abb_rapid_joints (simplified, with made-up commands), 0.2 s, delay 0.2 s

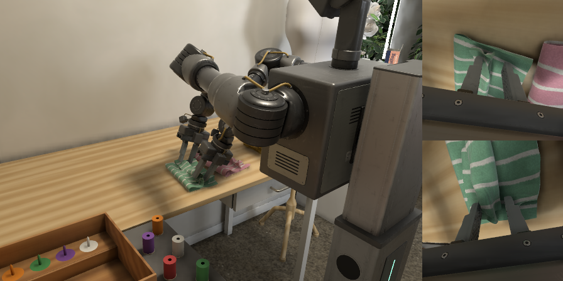R joints 93 -10 -111 104 -54 -26 31, 427 136 813, 28 37 -89, -13 -90 -41, 36. L joints 99 -9 -129 70 -74 17 -25, 566 103 810, 1 34 -94, -19 -92 -34, 30. Torso joints 665. Base. Camera -420 791 1392, 71 -58 -39, -62 -78 4
T_ROB_R: MoveAbsJ [93.2,-9.9,-111.0,104.3,-53.7,-25.7,30.8], v10, fine, tool0;
T_ROB_R: g_MoveTo 36.1;
T_ROB_L: MoveAbsJ [99.2,-9.2,-129.3,69.6,-74.5,17.5,-25.4], v10, fine, tool0;
T_ROB_L: g_MoveTo 30.1;
Set_torso [664.7];
Set_base [0.0,0.0,0.0];

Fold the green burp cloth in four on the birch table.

T_ROB_R: MoveAbsJ [94.8,-10.7,-110.1,104.2,-55.9,-23.5,32.4], v40, fine, tool0;
T_ROB_L: MoveAbsJ [100.4,-7.2,-127.5,71.8,-74.0,17.4,-24.6], v50, fine, tool0;
